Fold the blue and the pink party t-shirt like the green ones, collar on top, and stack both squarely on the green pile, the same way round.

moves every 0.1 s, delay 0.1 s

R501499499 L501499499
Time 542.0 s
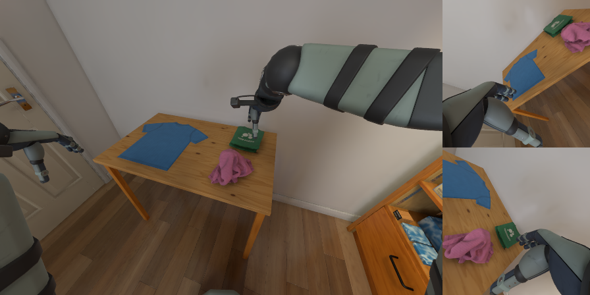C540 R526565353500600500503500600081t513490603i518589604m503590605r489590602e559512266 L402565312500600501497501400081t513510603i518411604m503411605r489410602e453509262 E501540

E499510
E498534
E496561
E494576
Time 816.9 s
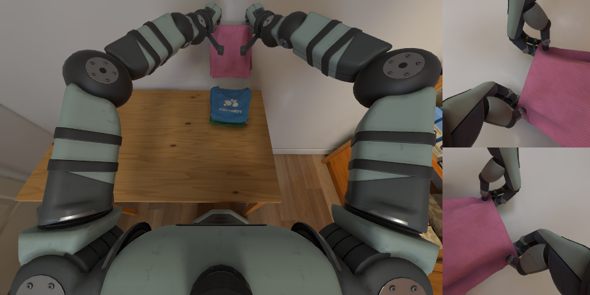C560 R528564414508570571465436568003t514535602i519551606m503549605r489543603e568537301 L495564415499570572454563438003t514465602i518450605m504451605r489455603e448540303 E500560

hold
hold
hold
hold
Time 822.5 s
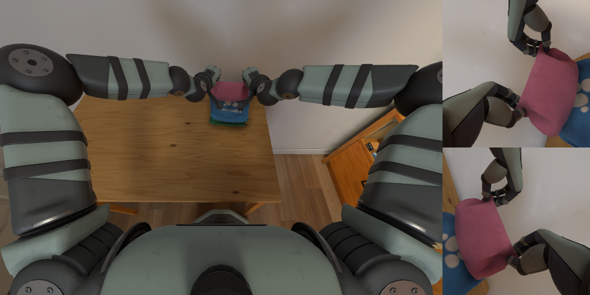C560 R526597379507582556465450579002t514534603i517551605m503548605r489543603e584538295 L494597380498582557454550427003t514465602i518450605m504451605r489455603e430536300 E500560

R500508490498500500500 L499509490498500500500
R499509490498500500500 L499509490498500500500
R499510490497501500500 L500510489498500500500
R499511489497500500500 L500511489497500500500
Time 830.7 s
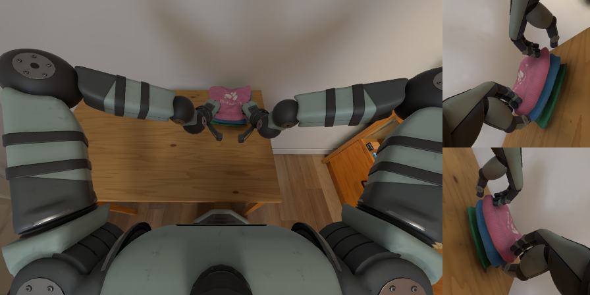C560 R526616352507592540465465587025t513521604i517558606m503558605r489558603e586540295 L493616354497591541454535418025t512479605i518442605m504442605r489442602e428537300 E500560

R503492490 L496492490
R504490491e508498494 L495490491
R506489493498498500500t500499500r500501500 L494489493499502500500t500501500r500499500
R508488497494493499500 L491488497494506501500
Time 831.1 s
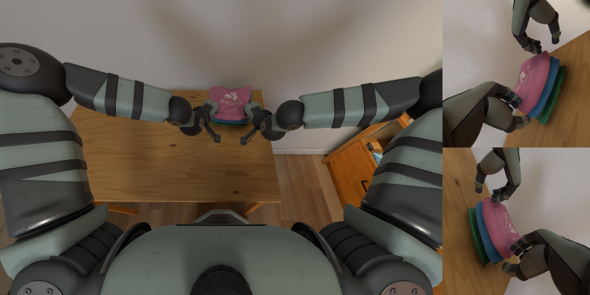C560 R528613349507591540465465587025t513521604i517558606m503558605r489558603e589538293 L491613350497591541454535419025t512479605i518442605m504442605r489442602e427534298 E500560

R510486501491489499500t500498500i500501500m500501500r500502500 L489487500490510501500t500502500i500499500m500499500r500498500
R512485502490487499500 L487485502489512501500
R514484503490486499500i500502500m500502500 L485485503490513502500i500498500m500498500
R516484504490486499500t500499500 L483484504490512502500t500501500r500499500
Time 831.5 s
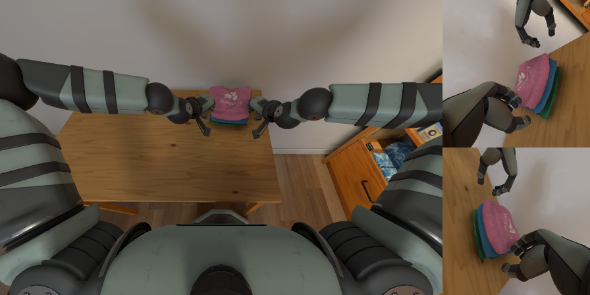C560 R532608349503596529453475585027t512519604i517559606m503559605r489560603e599539285 L487608350500596529443524421027t512480605i518441605m504441605r489440602e416532293 E500560

R517484505490487499500t500499500r500501500 L482484505490511501500t500501500i500498500m500498500r500499500
R518484507490488499500i500501500m500501500 L482483506490511501500
R518485507490488499500t500498500i500501500m500501500r500502500 L481484507491511501500t500502500r500499500
R518485508491489499500i500501500m500501500 L481485507491510501500i500499500r500499500
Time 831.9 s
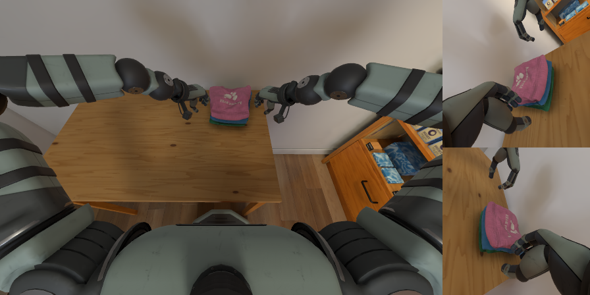C560 R539601351500599515437488577029t512519604i517560606m503560605r489561603e605538279 L480601352501599515430512430030t512481605i518439605m504439606r489439602e408532288 E500560

R518485508492490499500i500501500m500501500 L481485507492509502500i500499500m500499500r500498500
R517485508493491499500m500501500 L482485508493508502500r500499500
R514487507494492499500 L485487507494507501500
R508492504 L491493503
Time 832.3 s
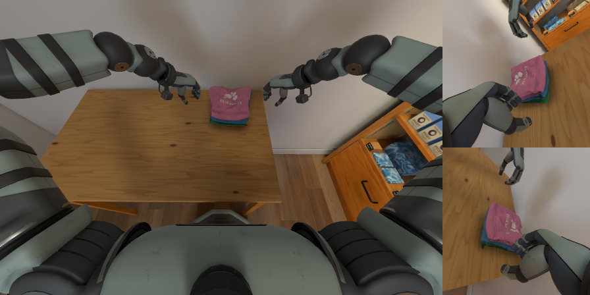C560 R547595354500600503426498567032t512517604i517561606m503562605r489562603e603536279 L472595355500600503420502440032t512483605i518438605m504438606r489438602e408530286 E500560

hold
hold
L500499498500500500500
hold
